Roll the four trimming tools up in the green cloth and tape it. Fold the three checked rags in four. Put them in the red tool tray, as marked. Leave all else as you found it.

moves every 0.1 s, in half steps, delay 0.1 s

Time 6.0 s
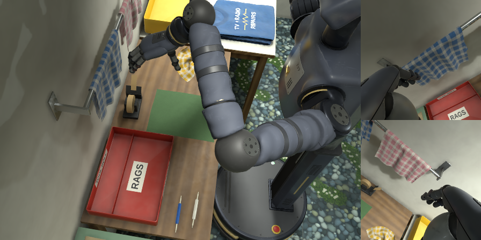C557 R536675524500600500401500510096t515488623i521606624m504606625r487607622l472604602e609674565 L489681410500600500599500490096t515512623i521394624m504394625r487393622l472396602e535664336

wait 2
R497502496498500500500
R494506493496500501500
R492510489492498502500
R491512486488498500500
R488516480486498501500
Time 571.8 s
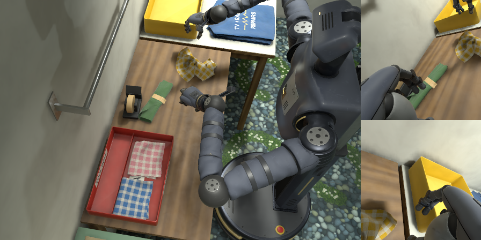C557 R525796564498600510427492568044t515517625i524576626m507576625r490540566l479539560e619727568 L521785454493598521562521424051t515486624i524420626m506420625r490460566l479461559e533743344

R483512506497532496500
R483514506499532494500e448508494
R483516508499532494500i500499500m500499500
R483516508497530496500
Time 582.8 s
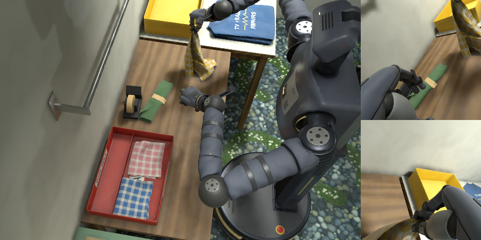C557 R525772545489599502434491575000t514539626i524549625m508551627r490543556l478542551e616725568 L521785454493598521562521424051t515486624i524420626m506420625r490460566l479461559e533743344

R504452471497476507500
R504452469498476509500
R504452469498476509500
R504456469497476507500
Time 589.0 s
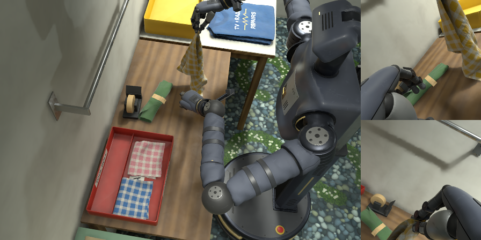C557 R525739509472594479404475514000t514539626i524549625m508551627r490543556l478542551e621722568 L521785450498596527567521429051t515486624i524420626m506420625r490460566l479461559e535745339

R496512478502510498500 L503504467517484482500
R496510478502510498500 L504504469517484482500t500499500
R496510478502510498500 L504504469515484483500
R498510478502510498500 L504504471515484483500i500501500m500501500
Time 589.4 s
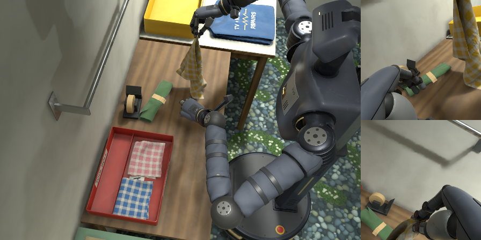C557 R524741505472594482405476521000t514539626i524549625m508551627r490543556l478542551e614722567 L522786444506592539577520440050t515486624i524421626m506421625r490460566l479461559e542748330

R498510478502510498500 L505504473517486482500
R498508478502510498500 L505504474517486482500t500499500
R496506478502510498500 L503506477515484483500
R496506478502510498500 L504506481515484483500i500501500m500501500
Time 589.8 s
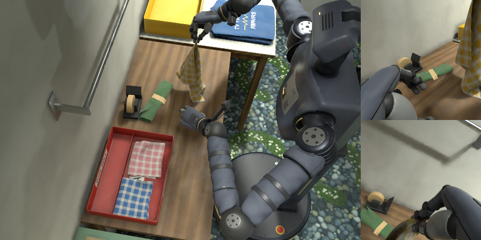C557 R523743500473595485407478528000t514539626i524549625m508551627r490543556l478542551e603723566 L524787438514585552587515453048t515485624i524422626m506422625r490460566l479461559e550752321

R496508478502510498500 L505506485517484484500
R498508478502510498500 L505506487517484484500
R498506478502510498500 L508508488518484488500t500499500
R496504478502510498500 L508506490519484492500i500501500
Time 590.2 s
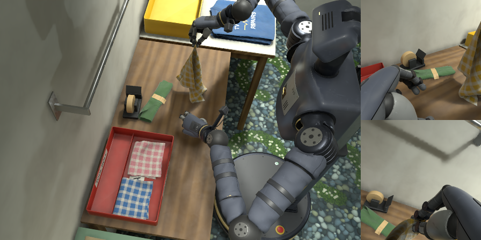C557 R522745495473596488409479535000t514540626i524549625m508551627r490543556l478542551e593724563 L525788435515576564593510465047t515484624i524423626m506422625r490460566l479461559e557756317

R496504478502510498500 L508508490521484494500e538526484
R496504478500510498500 L509508492522484498500m500501500
R496504478500510498500 L507510494522482498500t500499500
R496504478502510498500 L507510494522482498500i500501500
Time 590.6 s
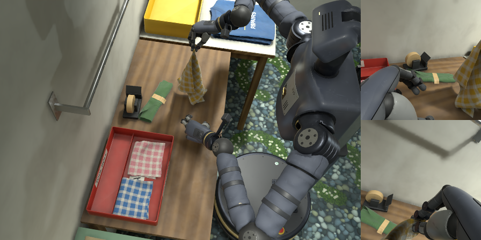C557 R522746491474596490411480541000t514540626i524549625m508551627r490543556l478542551e586724560 L526789434510566575597512477046t515484624i524423626m506423625r490460566l479461559e563761314

R496504478501510496500 L509512494522484498500t500499500m500501500
R496504478501510496500 L509512494522482498500i500501500
R496504478502510498500e461492478 L509512496524482497500t500499500m500501500
R498504478502510498500e463488477 L509514496524482497500i500501500
